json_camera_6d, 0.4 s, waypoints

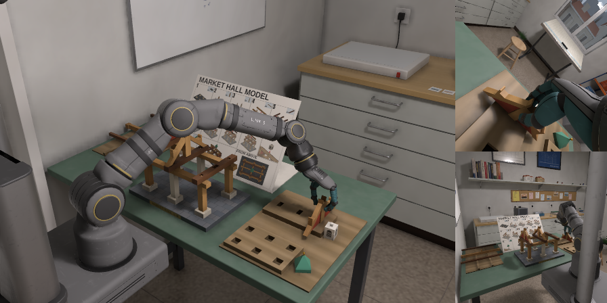R 259 144 1254, 0 88 48, 79 29 -54, 23, tips 13 22 104, 17 56 105, 3 57 105. Base. Camera 803, 0 -88 -48
{"arm": {"position": [0.259, 0.144, 1.254], "rotation": [0.614, -0.379, 0.692, 0.789, 0.294, -0.539], "gripper": 0.023, "thumb": [0.013, 0.022, 0.104], "index": [0.017, 0.056, 0.105], "middle": [0.003, 0.057, 0.105]}, "base": [0.000, 0.000, 0.000]}

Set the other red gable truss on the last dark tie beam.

{"arm": {"position": [0.259, 0.145, 1.254], "rotation": [0.615, -0.379, 0.692, 0.789, 0.294, -0.540], "gripper": 0.015, "thumb": [0.013, 0.027, 0.104], "index": [0.017, 0.052, 0.105], "middle": [0.003, 0.052, 0.105]}, "base": [0.000, 0.000, 0.000]}
